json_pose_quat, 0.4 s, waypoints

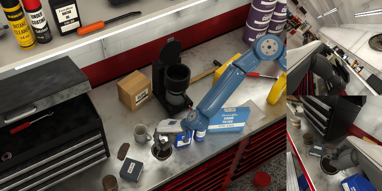R 810 -672 177, 26 10 -96, 51 -86 6, 1, tips 22 55 177, 33 78 178, 9 76 178, -14 60 80, -31 60 72. L 744 88 680, 8 -100 6, -95 -9 -28, 136, tips 21 15 175, 30 -148 177, 6 -149 178, -18 -150 173, -40 -147 146. Camera 1228 -21 1530, -28 -57 -77, -88 48 -3
{"right": {"position": [0.810, -0.672, 0.177], "rotation": [0.010, -0.953, -0.268, -0.140], "gripper": 0.001, "thumb": [0.022, 0.055, 0.177], "index": [0.033, 0.078, 0.178], "middle": [0.009, 0.076, 0.178], "ring": [-0.014, 0.060, 0.080], "little": [-0.031, 0.060, 0.072]}, "left": {"position": [0.744, 0.088, 0.680], "rotation": [0.411, 0.433, -0.533, 0.600], "gripper": 0.136, "thumb": [0.021, 0.015, 0.175], "index": [0.030, -0.148, 0.177], "middle": [0.006, -0.149, 0.178], "ring": [-0.018, -0.150, 0.173], "little": [-0.040, -0.147, 0.146]}}

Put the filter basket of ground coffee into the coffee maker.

{"right": {"position": [0.808, -0.670, 0.180], "gripper": 0.000, "thumb": [0.022, 0.068, 0.173], "index": [0.032, 0.071, 0.176], "middle": [0.008, 0.070, 0.176], "ring": [-0.014, 0.062, 0.079], "little": [-0.031, 0.059, 0.072]}, "left": {"position": [0.743, 0.089, 0.680], "rotation": [0.411, 0.432, -0.532, 0.601]}}
